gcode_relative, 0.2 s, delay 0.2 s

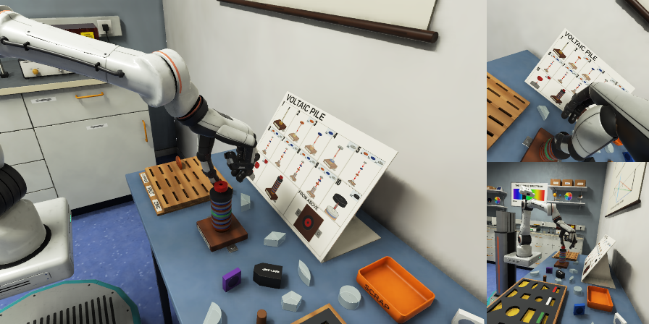R 576 -233 160, 1 -1 -100, 100 5 1, 36, tips 26 39 176, 34 97 178, 9 97 178, -14 57 94, -30 55 84. Camera 325 -806 576, 39 76 -52, 89 -45 2

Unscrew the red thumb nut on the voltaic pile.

G91 G1 X-7.6 Y-1.6 Z3.5 A0.0 B0.0 C0.0 S42.4
M100 (thumb) -1.9 -0.3 0.2
